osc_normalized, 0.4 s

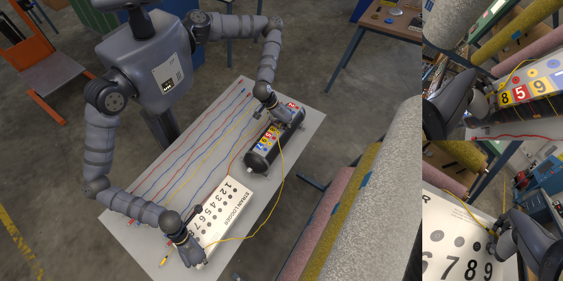R 538 -393 66, 2 -6 -100, 98 -20 3, 1, tips 19 35 105, 19 56 107, 7 45 63, -10 43 56, -22 41 51. L 506 236 159, 1 9 -100, -98 -21 -2, 1, tips 18 -35 106, 19 -56 107, 7 -45 63, -10 -43 56, -22 -42 51. Base. Camera 661 -359 978, -38 37 -85, 78 63 -8

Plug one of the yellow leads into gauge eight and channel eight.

[-0.002, -0.022, 0.006, -0.415, 0.089, -0.014, 1.00, -0.003, -0.017, 0.008, -0.002, 0.014, 0.011, 0.000, 0.000, 0.000, 0.000, 0.000, 0.000, 0.000, 0.000, 0.000, -0.004, 0.018, 0.009, 0.391, 0.070, 0.014, 1.00, -0.001, 0.009, 0.001, -0.005, -0.012, 0.004, 0.000, 0.000, 0.000, 0.000, 0.000, 0.000, 0.000, 0.000, 0.000, 0.000, 0.000, 0.000]
